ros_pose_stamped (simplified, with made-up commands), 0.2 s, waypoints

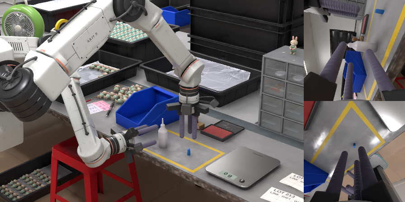R 683 -260 85, 0 0 -100, 0 -100 0, 34. L 620 -137 73, 99 -15 -3, -8 -35 -93, 60. Camera -526 -1281 909, 65 64 -40, 70 -72 -2
right_pose: {position: {x: 0.6827, y: -0.2600, z: 0.0845}, orientation: {x: -1.000, y: 0.000, z: -0.002, w: 0.002}}
right_gripper: {position: 0.0338}
left_pose: {position: {x: 0.6195, y: -0.1370, z: 0.0732}, orientation: {x: -0.558, y: 0.448, z: -0.605, w: 0.349}}
left_gripper: {position: 0.0601}

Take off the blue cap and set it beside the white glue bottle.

right_pose: {position: {x: 0.6823, y: -0.2607, z: 0.1175}, orientation: {x: -1.000, y: 0.000, z: 0.000, w: 0.002}}
left_pose: {position: {x: 0.5960, y: -0.1338, z: 0.0906}, orientation: {x: -0.558, y: 0.447, z: -0.605, w: 0.350}}
